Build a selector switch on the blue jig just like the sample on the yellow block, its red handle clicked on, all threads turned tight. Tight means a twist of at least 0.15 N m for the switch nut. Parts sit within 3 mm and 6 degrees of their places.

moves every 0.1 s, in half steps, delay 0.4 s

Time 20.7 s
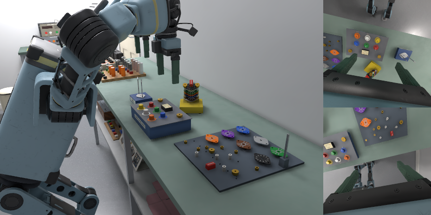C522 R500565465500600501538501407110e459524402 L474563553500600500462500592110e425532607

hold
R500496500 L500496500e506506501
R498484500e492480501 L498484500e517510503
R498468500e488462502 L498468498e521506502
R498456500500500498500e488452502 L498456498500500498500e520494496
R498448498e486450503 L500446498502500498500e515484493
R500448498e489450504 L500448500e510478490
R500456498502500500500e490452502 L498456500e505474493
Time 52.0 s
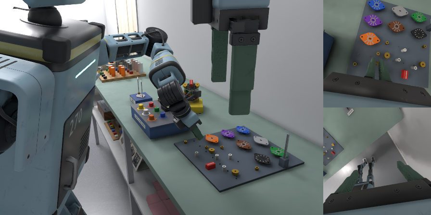C522 R518533333501600500499500400110e450485297 L528624475546587519539500408010e487545533

L506472599e407498560
L507488604e406512554
L507490606e405516546
L501494606e407522537
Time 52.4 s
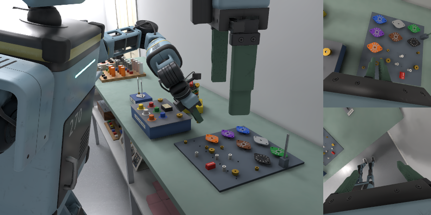C522 R518533333501600501499501400110e450485297 L529610487546586519539500408010e474538544

L497488606e410518529
L487494606
L478492602
L469490599
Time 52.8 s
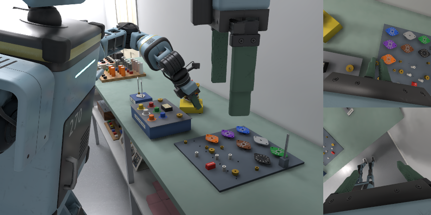C522 R518532333501600501499501400110e450484297 L530607510546587519539500408010e453542554

L459490597
L450492592
L440492586e407534491
L433490581e410538484
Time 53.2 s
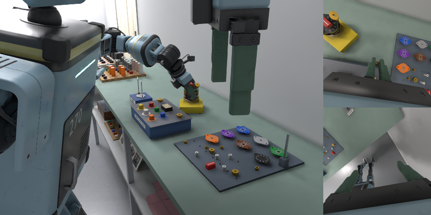C522 R518533333501600501499501400110e450485297 L526605533546587519539500408010e433548558

L431490578500498500500e415534479
L428492576e418530474
L426494574
L424494575
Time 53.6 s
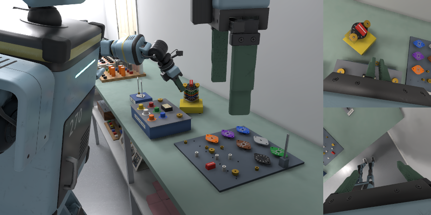C522 R518533333501600501499501400110e450485297 L513603553546587519539500408010e412555557

L426488574
L426492576e450516472
L426492576e459514475
L426492576e465510478
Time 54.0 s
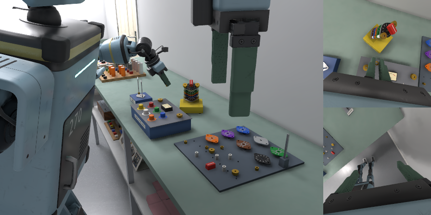C522 R518533333501600500499501400110e450485297 L497601570546587520540500408010e395560551

L426492574e470504481
L428494572e479504486
L433498569e484502489
L444506559e490506492
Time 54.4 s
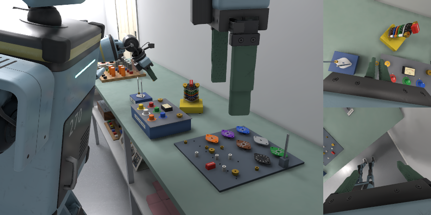C522 R518532333501600501499501400110e450485297 L480599587546587520540500408010e386563545

L466518537
L486526515
L499518504
L500506500
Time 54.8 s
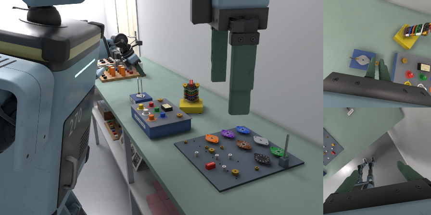C522 R518533333501600501499501400110e450485297 L465599602546587520540500408010e382564543

hold
hold
hold
L504502501
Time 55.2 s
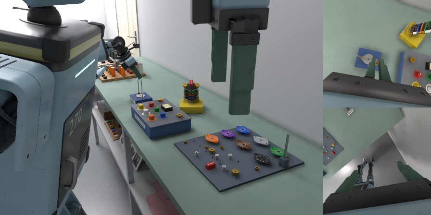C522 R518533333501600500499501400110e450485297 L464603604546587520540500408010e382565542

L509502503
L511502504
L509502504
L507506503
L502508500
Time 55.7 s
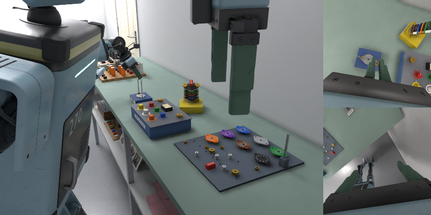C522 R518533333501600500499500400110e450485297 L464603604545587520540500408010e382565543

L500508500
L500508500
L500506500
hold
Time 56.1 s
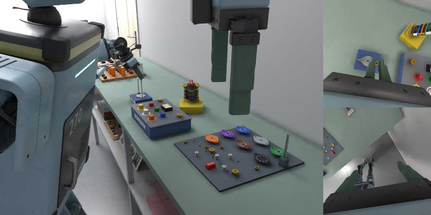C522 R518533333501600500499500400110e450485297 L466604605545587520540500408010e383565544

hold
hold
L500518500
L500538500e499516494
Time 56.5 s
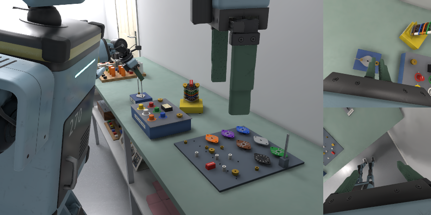C522 R518533333501600500499500400110e450485297 L466606605545587520540500408010e383565544

L500558500e501526492
L500574500
L500576500
L502566500
L500546500e505522495
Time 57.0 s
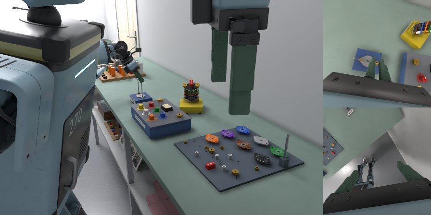C522 R518533333501600500499500400110e450485297 L466611605546587520540500408011e384568543

L500528500500500498509e503518495
L500514500
L500504500
hold
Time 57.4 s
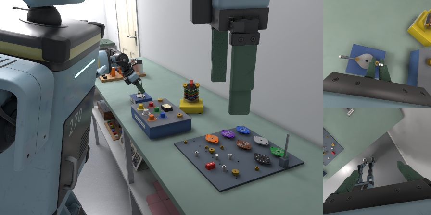C522 R518533333501600500499500400110e450485297 L466627605545587520540500408011e385572542

hold
hold
L491486496
L482468491
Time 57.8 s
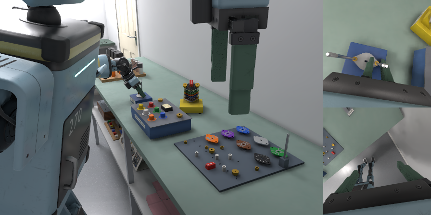C522 R518533333501600500499501400110e450485297 L466630605546586520540499408019e385573542

L475444488
L474422489e474480489
L484406491e483478495
L502402489500502500540e493468505
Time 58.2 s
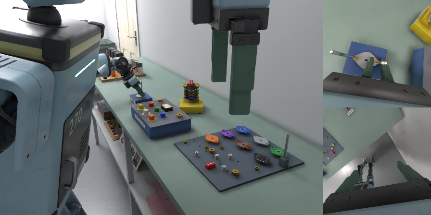C522 R518533333501600500499500400110e450484297 L464626604546586520540500408019e383571541

L527418471500502500540e502474510
L548442449500500502540
L563474432500500502540
L571498422500500500537e517496513
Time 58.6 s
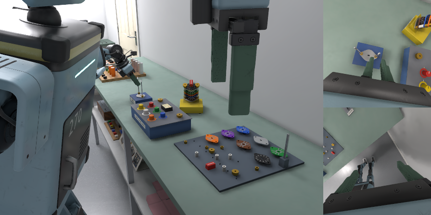C522 R518533333501600500499500400110e450485297 L461606602546586520540500408020e378566540

L571508420e521502514
L571508422e528496519
L571508420e535492524
L571508420e546490528
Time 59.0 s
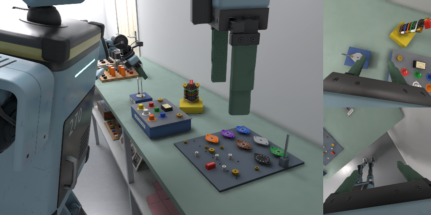C522 R518533333501600500499500400110e450484297 L474599587546587520540500408078e381563542

L571506422e552488531
L571508420e561490532
L571506420
L571508420
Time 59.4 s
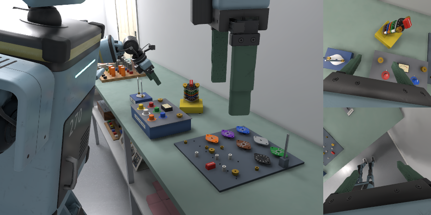C522 R518532333501600500499500400110e450484297 L489601569546586520540500408086e389561547

L571508420
L571508420
L571508420
L571508420
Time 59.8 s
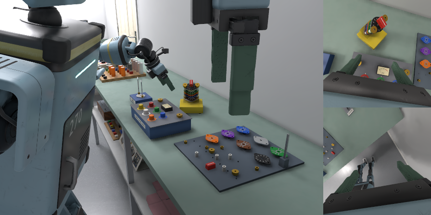C522 R518533333501600500499500400110e450485297 L505603552546586520540500408086e404557555

L571508422
L571508422
L571508420e618460480
L571506420
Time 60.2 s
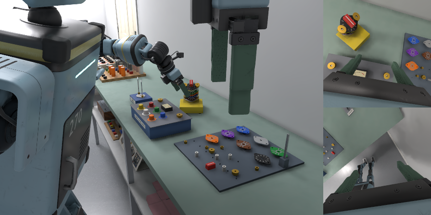C522 R518533333501600500499500400110e450485297 L521604534546586520540500408086e428549558

L571504422
L571510420
L571508420e603480443
L571506420
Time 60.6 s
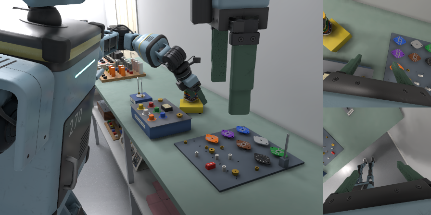C522 R518532333501600500499500400110e450484297 L537606516546586520540500408086e455541554

L571504420
L569510420
L566526425
L561544432e566518427
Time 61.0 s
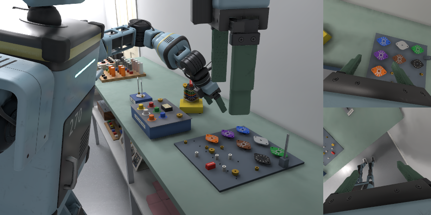C522 R518533333501600500499500400110e450484297 L552608498546586520540500408086e478537541

L542564454e548528442
L524572475e528538462
L508560490e513534479
L502542498e506522491
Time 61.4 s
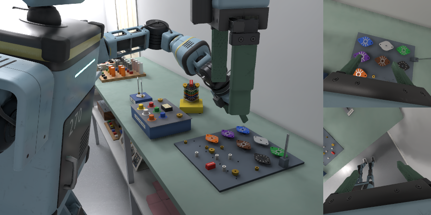C522 R518533333501600500499500400110e450485297 L567614481546587520540500408086e494539524

L498524502
hold
hold
hold
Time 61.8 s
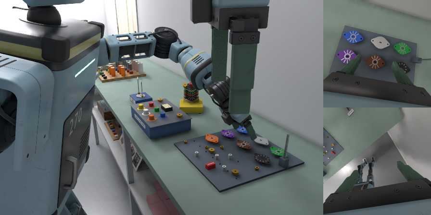C522 R518533333501600500499500400110e450484297 L570627478546586520540500408086e498546518

hold
hold
hold
hold
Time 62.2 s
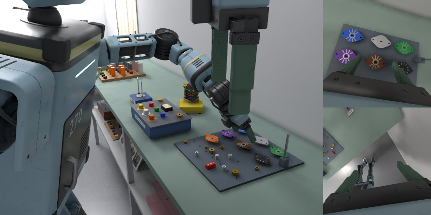C522 R518533333501600500499500400110e450485297 L570628478546586520540500408086e498546519

hold
L500512502
L500524502
L500532500
L502534500
L500532500
L500524500
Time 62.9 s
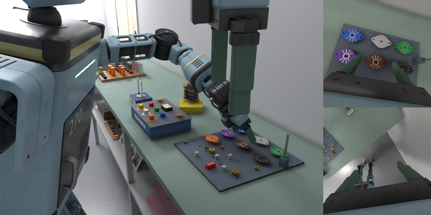C522 R518533333501600500499500400110e450485297 L570630478546586520540500408086e499548518

hold
L500502500
L500500500
L500500500500500500483
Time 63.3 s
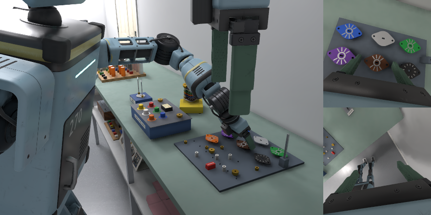C522 R518533333501600500499500400110e450485297 L570636478546586520539500408086e499552517

hold
hold
hold
L500494500
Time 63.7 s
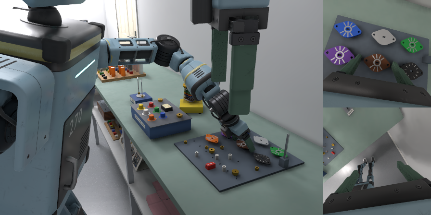C522 R518533333501600500499500400110e450485297 L570637478546586520539500408086e499552517

L500484500
L500472500
L500462500e497474507
L500464500
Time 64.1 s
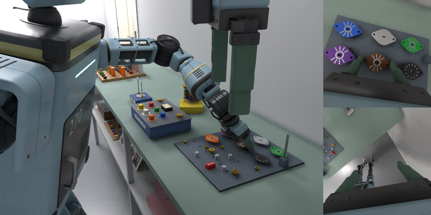C522 R518533333501600500499500400110e450485297 L570637478546586520539500408073e499552517

L500472500
L498484500
hold
hold
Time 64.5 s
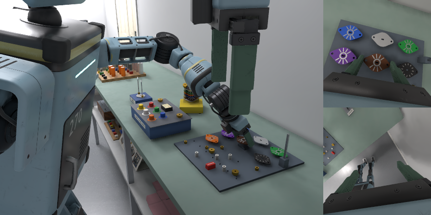C522 R518533333501600500499500400110e450485297 L570630478547586520539500408073e499547518

hold
L500482500
L498464502
L492442510
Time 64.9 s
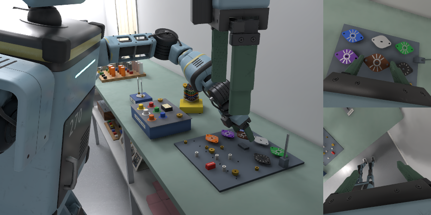C522 R518533333501600500499500400110e450485297 L570627478546586520539500408073e498546519

L480432522
L461438544e458462550
L446454563e441470566
L438474574e430486572
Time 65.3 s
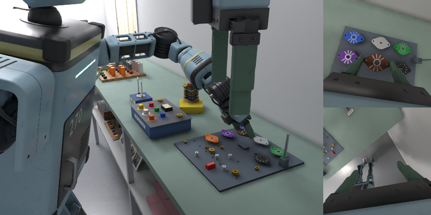C522 R518533333501600500499500400110e450485297 L569622479546586520540500408073e497543521

L433488579e421498571
L433494579e416504566
L433492577
L433494577
